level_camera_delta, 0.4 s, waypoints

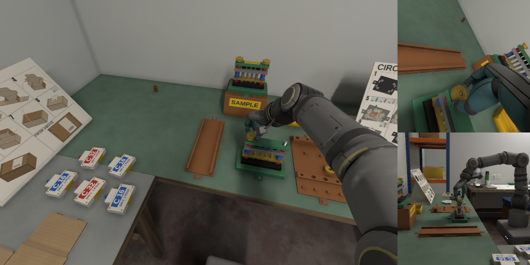R 166 415 422, 0 100 -2, -35 2 94, 12, tips 12 23 104, 13 58 105, 6 37 58. Base. Camera 1346, 0 69 73, 100 0 0

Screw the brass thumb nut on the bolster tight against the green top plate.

R500498501502604499488t503513496i502484495m500500496 B500500500
